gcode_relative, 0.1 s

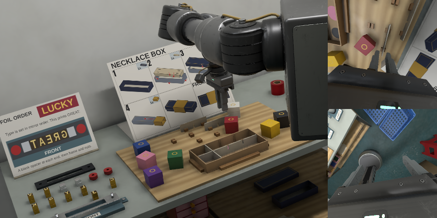R 445 -389 381, 0 0 -100, 0 -100 0, 110. L 603 378 83, -1 0 -100, 84 55 0, 19. Base. Camera -1021 213 832, 89 20 -41, 15 -98 -16

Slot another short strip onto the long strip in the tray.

T2 G91 G1 X0.9 Y0.3 Z-0.5 A0.0 B0.2 C0.1 S18.6
